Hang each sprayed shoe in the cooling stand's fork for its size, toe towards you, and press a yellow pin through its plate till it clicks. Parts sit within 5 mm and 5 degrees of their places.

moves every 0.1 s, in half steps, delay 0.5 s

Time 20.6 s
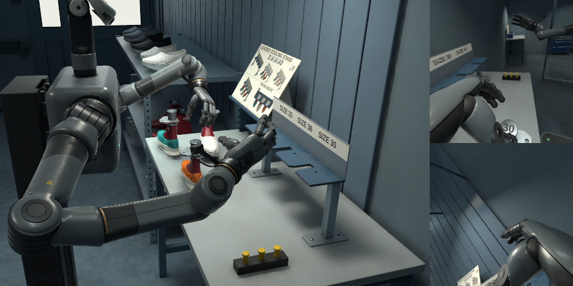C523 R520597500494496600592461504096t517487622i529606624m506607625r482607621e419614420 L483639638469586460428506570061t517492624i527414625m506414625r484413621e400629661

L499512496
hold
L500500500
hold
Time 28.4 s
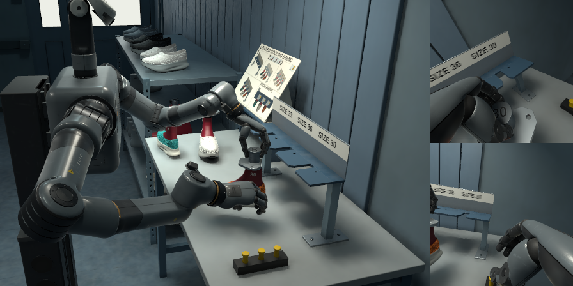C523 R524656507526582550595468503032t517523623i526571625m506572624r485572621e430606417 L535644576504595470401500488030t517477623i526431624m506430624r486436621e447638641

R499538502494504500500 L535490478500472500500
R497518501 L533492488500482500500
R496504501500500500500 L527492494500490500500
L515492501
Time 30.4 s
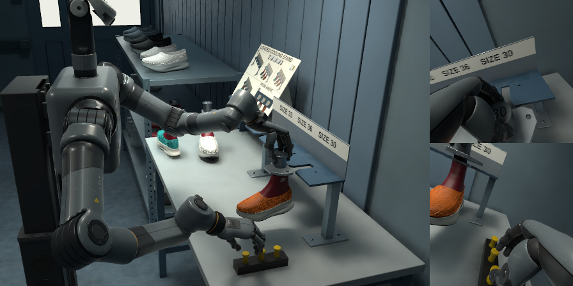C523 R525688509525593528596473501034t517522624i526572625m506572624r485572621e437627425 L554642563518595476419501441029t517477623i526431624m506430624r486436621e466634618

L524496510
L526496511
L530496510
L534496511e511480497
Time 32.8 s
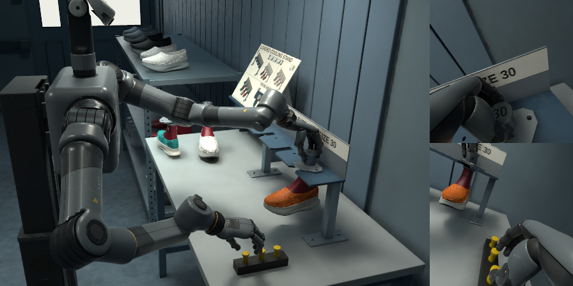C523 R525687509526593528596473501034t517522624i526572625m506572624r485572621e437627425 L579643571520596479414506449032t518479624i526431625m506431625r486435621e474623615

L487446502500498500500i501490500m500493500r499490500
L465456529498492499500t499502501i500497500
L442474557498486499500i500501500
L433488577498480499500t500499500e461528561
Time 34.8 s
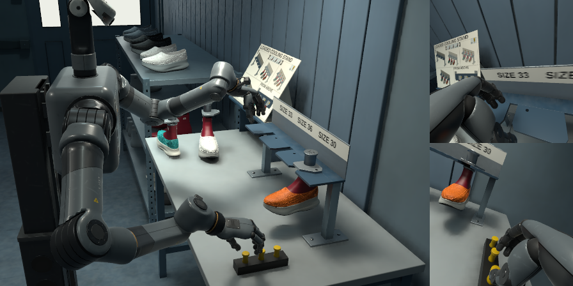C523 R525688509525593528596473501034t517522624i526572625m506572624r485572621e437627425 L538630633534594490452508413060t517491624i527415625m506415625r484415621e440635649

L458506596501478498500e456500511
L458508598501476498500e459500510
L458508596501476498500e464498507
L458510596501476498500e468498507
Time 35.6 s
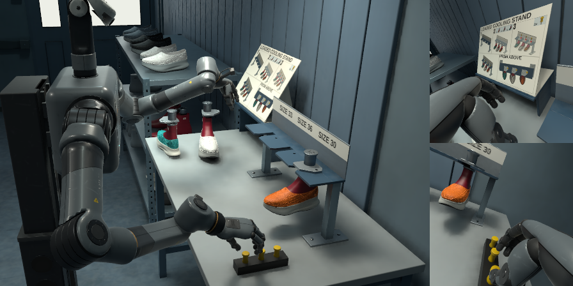C523 R525688509525593528596473501034t517522624i526572625m506572624r485572621e437627425 L518632676538592502485508402061t517492624i527415625m506414625r484414621e418636656

L460518596501476496500e488496505
L459520594501474498500e492494506
L460520590501474498500
L466520579503478499500
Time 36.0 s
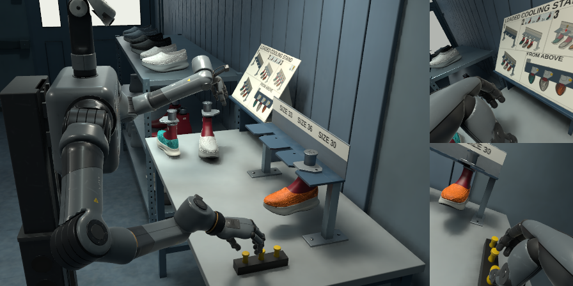C523 R525687509526593528596473501034t517522624i526572625m506572624r485572621e437626425 L509634698539592508503508400061t517492624i527415625m506414625r484414621e412635658

L470522566503482499500
L478518548501486498500
L484512530501490498500
L491506514
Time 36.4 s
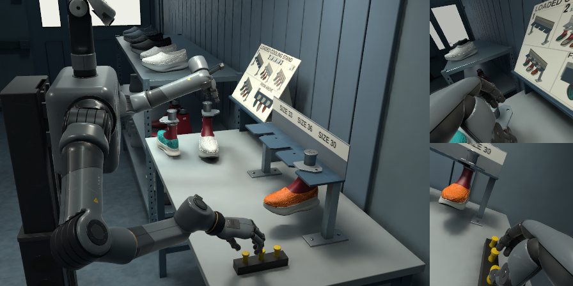C523 R525688509525593528596473501034t517522624i526572625m506572624r485572621e437627425 L499638719538591515521507403061t517492624i527415625m506414625r484414621e409634659

L499502504502498501500
L500500500
hold
L500502500
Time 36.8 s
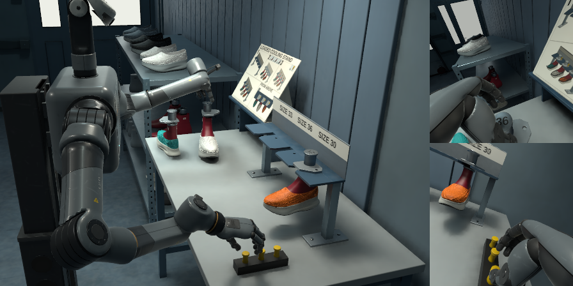C523 R525687509525593528596473501034t517522624i526572625m506572624r485572621e437627425 L493642734537591521535507406061t517492624i527415625m506414625r484414621e410633659

L499516497
L497530495499500502500t500497500i500502500m500503500r500503500
L497538497t500495500i500504500m500505500r500505500e491506495
L498538499m500505500e491506495
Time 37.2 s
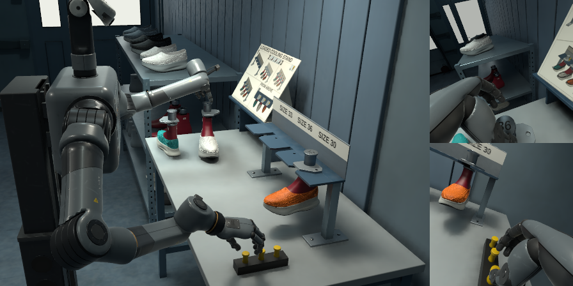C523 R525687509525593528596473501034t517522624i526572625m506572624r485572621e437627425 L491643737536590522537508407061t517492624i527415625m506414625r484414621e410633659

L501534498t500495500i500504500m500504500r500504500e496508494
L501526498t500496500m500501500
L500514500t501484498i499509499m500504499
Lt500498500i500502500m500501500
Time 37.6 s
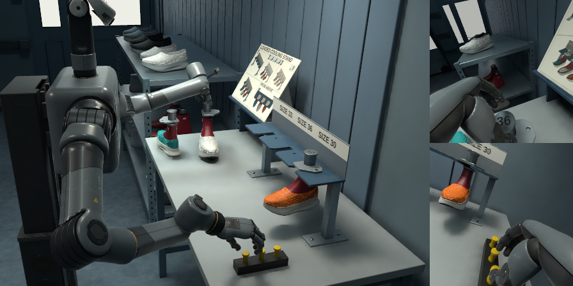C523 R525687509526593528596473501034t517522624i526572625m506572624r485572621e437627425 L491647736536591522537508407059t517491624i527416625m506416625r484416621e409634658

Lt499503500i500499500
Lt499508500
Lt500499500i500504500m500503500r500503500
Lt500495500m500505500r500505500
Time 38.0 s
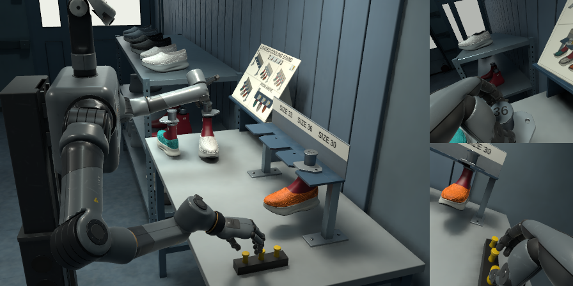C523 R525687509525593528596473501034t517522624i526572625m506572624r485572621e437627425 L491654736536591522537508407049t517485624i527420625m506420625r484420621e408636657

L498498499499500502500i500505500m500505500r500505500
Lt500496500i499505500m500505500r500505500
Lt500497500i500501500m500505500r500505500
Lt500497500m500505500r500505500
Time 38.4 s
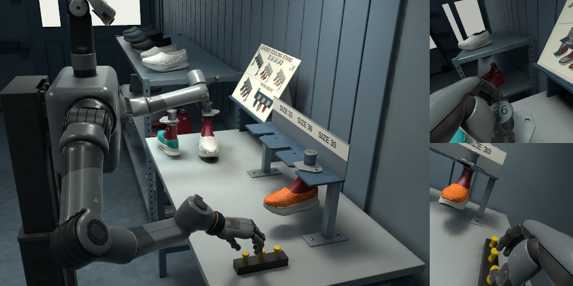C523 R525687509525593528596473501034t517522624i526572625m506572624r485572621e437627425 L491654736536591522537508407047t517485623i526421625m506421625r485421621e408636657

Lt500501500i500502500m500501500r501506500
Lt501487497i499510498m500503498
L500500500t502473492i499518495m500507497
Lt504463486i498522493m500511496
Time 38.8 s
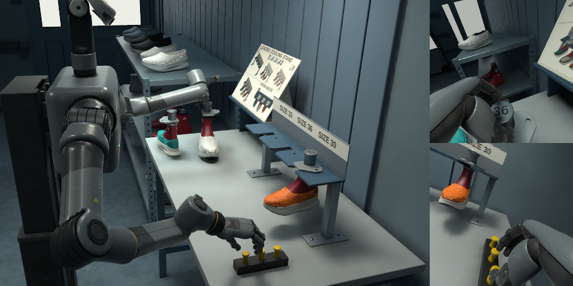C523 R525687509525593528596473501034t517522624i526572625m506572624r485572621e437626425 L491654736535591522537508407036t517479623i526427625m506427625r485427621e408636657

Lt504465487
Lt504465487i498522494m500512497r500502500
hold
hold
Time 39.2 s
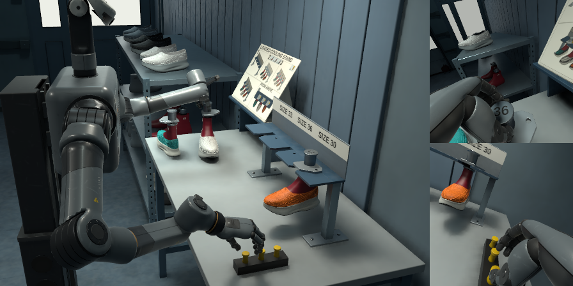C523 R525687509525593528596473501034t517522624i526572625m506572624r485572621e437626425 L491654736535591522537508407032t517477623i526428625m506429624r486433621e408636657

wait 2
L498498499
hold
L500496500
L497486501500500500500
L497472501496500499500
L499456502496500499500t505464486
L498446499496500499500
L497454497494500498500t510463486i499519494
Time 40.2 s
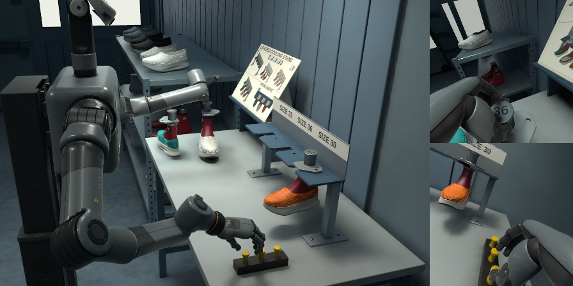C523 R525688509525593528596473501034t517522624i526572625m506572624r485572621e437626425 L491654736535591521537507407030t516476623i526429625m506430624r486436621e408636657

L498456493494500498500
L497466495494500498500t512463486
hold
hold
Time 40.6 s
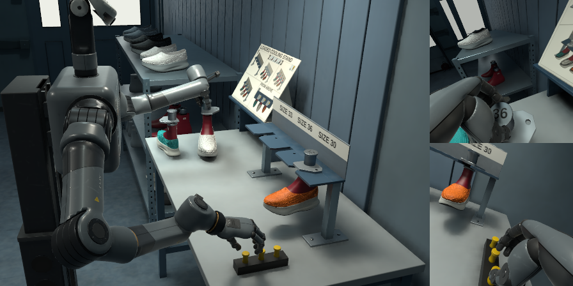C523 R525688509525593528596473501034t517522624i526572625m506572624r485572621e437627425 L491650737535592519537505407029t511477623i525432624m506430625r486436621e409635658

hold
L497488495
hold
L499488483496502499500t511463485m500512495
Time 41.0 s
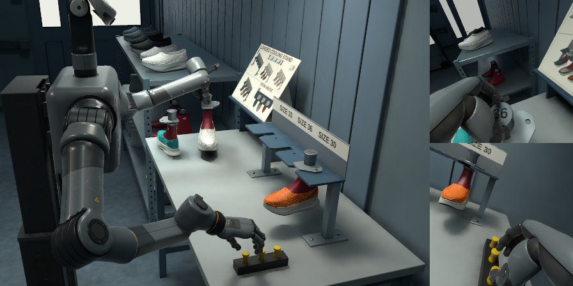C523 R525687509525593528596473501034t517522624i526572625m506572624r485572621e437626425 L491644736536592516537502407030t513477623i526431625m506430625r486436621e411633659

L504488463494508500500
L509488440494514500500e485508495
L515484415491518501500e482512492
L518484399491524501500e487516489
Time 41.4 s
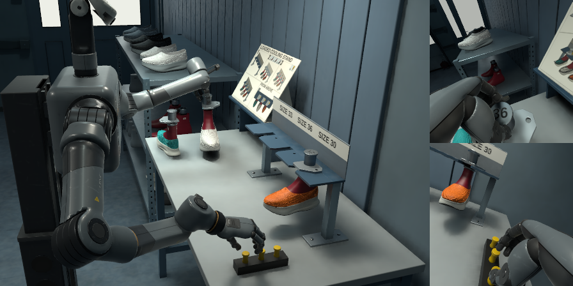C523 R525687509525593528596473501034t517522624i526572625m506572624r485572621e437626425 L491645737536592516537502407030t514476623i526431625m506430625r486436621e411633659

L522484394491528501500e489516488
L524486394491528503500e495512490
L528486395491530503500e501510492
L530488396491532503500e502510494
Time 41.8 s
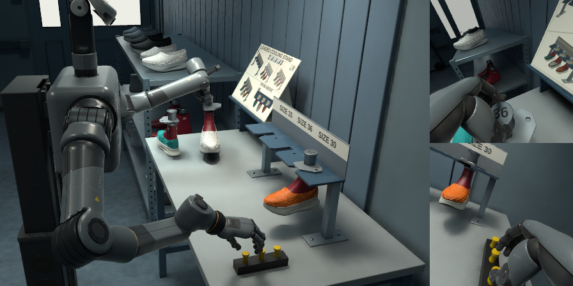C523 R525688509525593528596473501034t517522624i526572625m506572624r485572621e437626425 L493644727536593512530500405030t516476623i526431625m506430624r486436621e409634658

L530488394493534502500
L532486395496534501500
L532488395496534501500
L533490397494534500500
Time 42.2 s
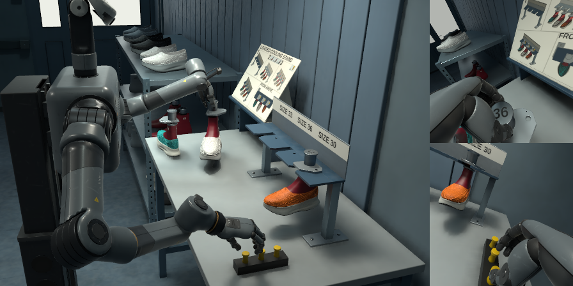C523 R525687509525593528596473501034t517522624i526572625m506572624r485572621e437626425 L499643704535594501510497401030t516476623i526430625m506430624r486436621e406637656

L533490397494534500500e520502498
L533490397496532501500
L533490397496530501500
L533490397496528501500
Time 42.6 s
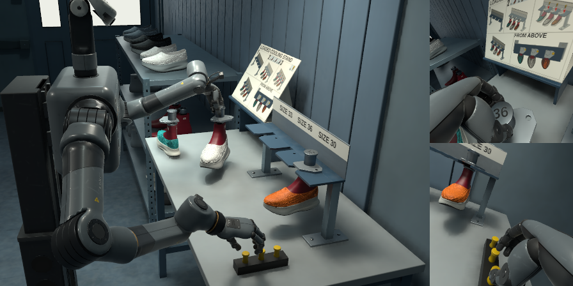C523 R525688509525593528596473501034t517522624i526572625m506572624r485572621e437627425 L506642682533594491485496401030t517476623i526430625m506430624r486436621e407640654

L533490397496528501500
L533488397496528501500
L533488397496526501500e551496491
L535490400497524501500
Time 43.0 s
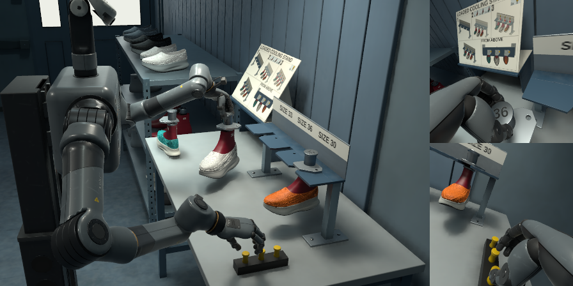C523 R525688509525593528596473501034t517522624i526572625m506572624r485572621e437627425 L514642659529594483461496408030t517476623i526430625m506430624r486436621e411641653

L535490400497524501500
L537490400496524501500
L540490402496524501500
L540490410497520501500
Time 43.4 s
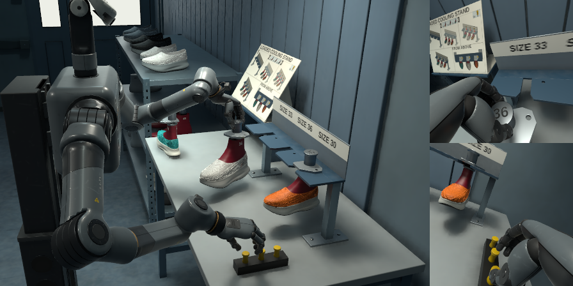C523 R525688509525593528596473501034t517522624i526572625m506572624r485572621e437627425 L522641636525594477443495418030t517476623i526430625m506430624r486436621e420642651

L539492424497516501500
L536492447497512501500
L533492471497508501500
L520492490e522486497
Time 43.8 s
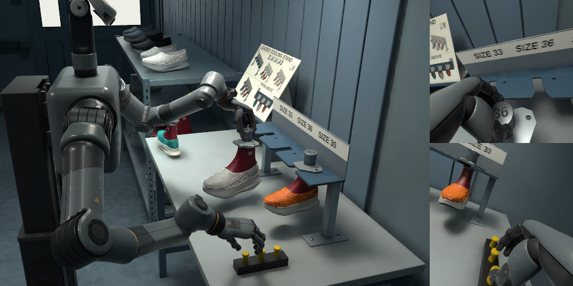C523 R525688509525593528596473501034t517522624i526572625m506572624r485572621e437627425 L531641614521594473429496430030t517476623i526430625m506430624r486436621e432641647

R497498501 Le510490503
L496492505
hold
L497490501499500504500
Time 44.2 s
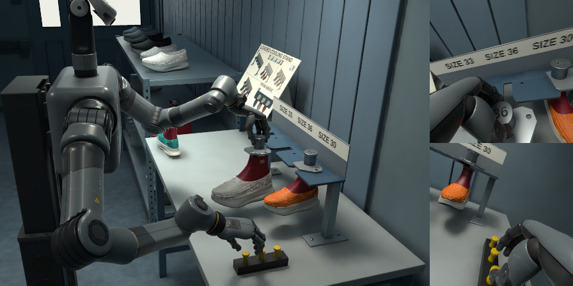C523 R525688509525593528596473501034t517522624i526572625m506572624r485572621e437627425 L541641599518594471421496439030t518476623i526430625m506430624r486436621e444640641

hold
hold
L503494503498508506500
R496498499 L508494507500514506500
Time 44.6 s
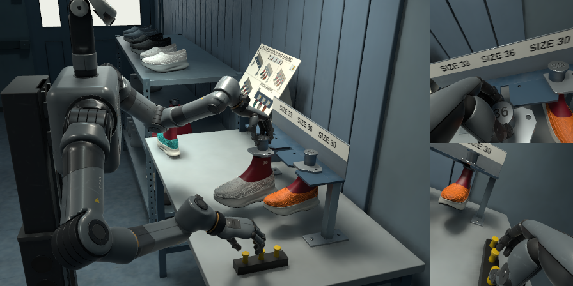C523 R525688509525593528596473501034t517522624i526572625m506572624r485572621e437627425 L543642599518594470421496439030t517476623i526430625m506430624r486436621e446639640

L515492511500514506500
L520494511500510506500
L522494509499506504500
L525494508
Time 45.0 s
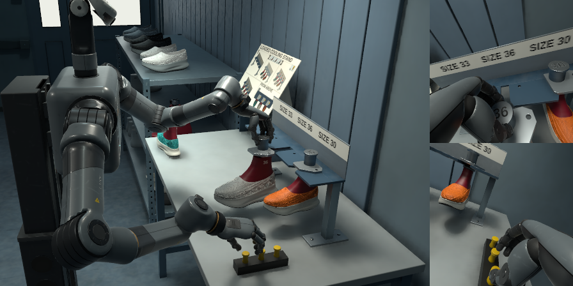C523 R525688509525593528596473501034t517522624i526572625m506572624r485572621e437627425 L543642599517594470420496440030t517476623i526430625m506430624r486436621e446639640

L529494509
L532494511
L536494512501500498500i498521493m500511497
L540494513502500494500
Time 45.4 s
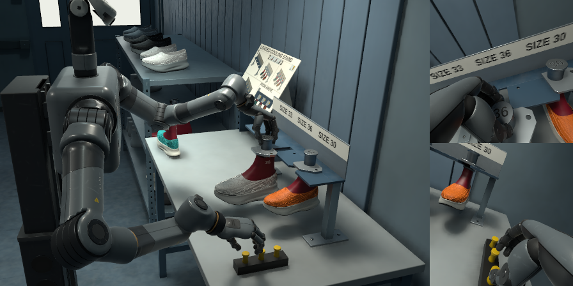C523 R525688509525593528596473501034t517522624i526572625m506572624r485572621e437627425 L547642601512595470415494447030t517476623i526430625m506430624r486436621e448636641

L540492513501500492500
L536492512501500490500t506464486i498522493
L535492509503498490500
L530492510502498492500
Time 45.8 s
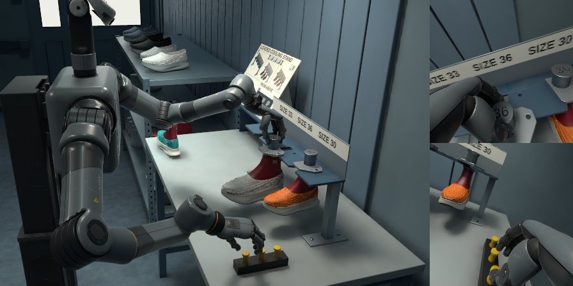C523 R525687509526593528596473501034t517522624i526572625m506572624r485572621e437627425 L554643603512595470415494448030t518476623i526430625m506430624r486436621e452634640

L529494509500500494500
L525494508
L517494506501498496500
hold
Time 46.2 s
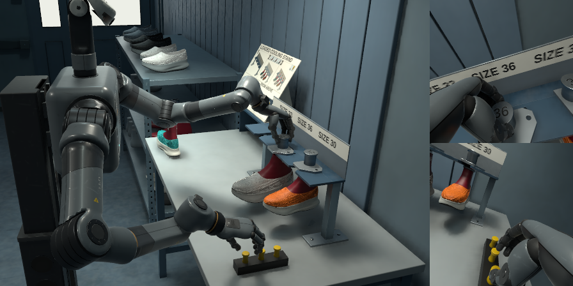C523 R525687509526593528596473501034t517522624i526572625m506572624r485572621e437627425 L562643606518594472414501448029t518476623i526430625m506431624r486436621e454633638

hold
hold
L504500499504500495500t503471491i499515496m500507498
L503500499t501490498i500505499m500502499
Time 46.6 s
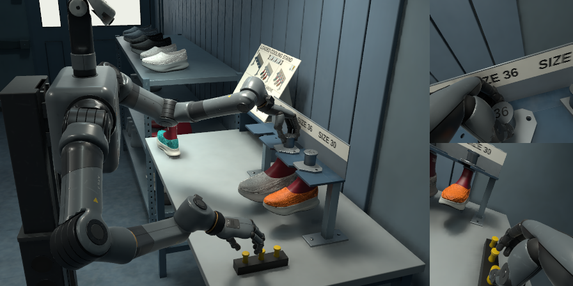C523 R525687509526593528596473501034t517522624i526572625m506572624r485572621e437627425 L567643607520594472415503448029t518477623i526430625m506431624r486436621e457632637

Lt500501500i500499500m500499500r500499500
Lt500501500i500499500m500499500r500498500
L500500500t500501500i500498500m500498500r500497500
L496502499t501500500i500498500m500497500r500497500
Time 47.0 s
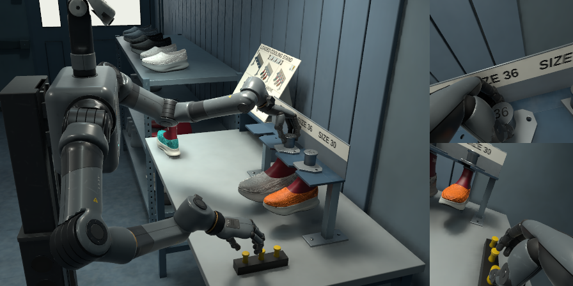C523 R525687509526593528596473501034t517522624i526572625m506572624r485572621e437627425 L568643607521594473415504448030t518477623i526431625m506431624r486436621e457631637

L494496498t502503500i500495500m500494500r499493500
L492482499t501508500i501490500m500489500r499486500
L489462501t500509500i501488500m500490500r499486500e505484510
L484450503t499506500e503480516
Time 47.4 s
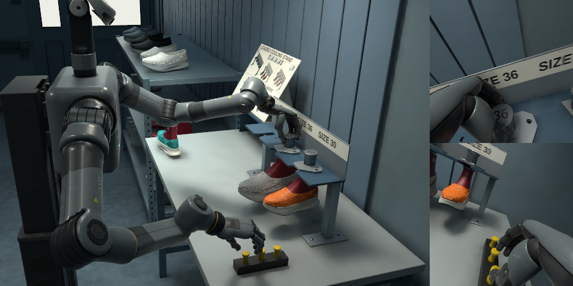C523 R525687509525593528596473501034t517522624i526572625m506572624r485572621e437626425 L568642607523594474415506448035t517482624i526429625m506430624r486434621e457632637

L462456521508508494500t499502500i500498500
R499498502 L438472543516518488500
L421486561518524489500
L417494568516526488500
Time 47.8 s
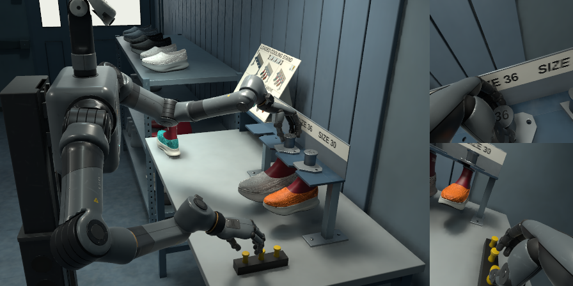C523 R525688509525593528596473501034t517522624i526572625m506572624r485572621e437627425 L567639607523594474415506448049t518486624i526421625m506421625r485423621e457631637

L416498570516528490500
L419500568517530493500
R501500496 L421500569516530495500
L423502570515528494500
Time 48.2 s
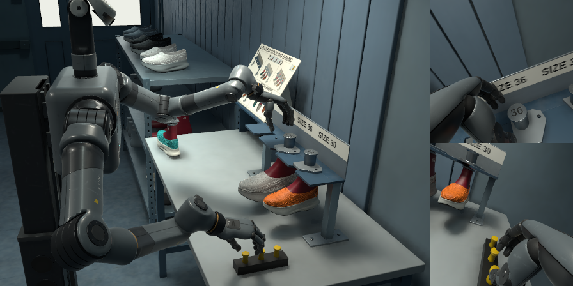C523 R525688509525593528596473501034t517522624i526572625m506572624r485572621e437627425 L557631613527594480411516456057t517490624i527417625m506417625r484417621e451630645

R498500499 L422504571513528494500
L421504573513528494500t500502500i500497500m500497500r500497500e393478513
L421504575514530496500t500503500e400482503
L423506576514530496500r500497500e413484497
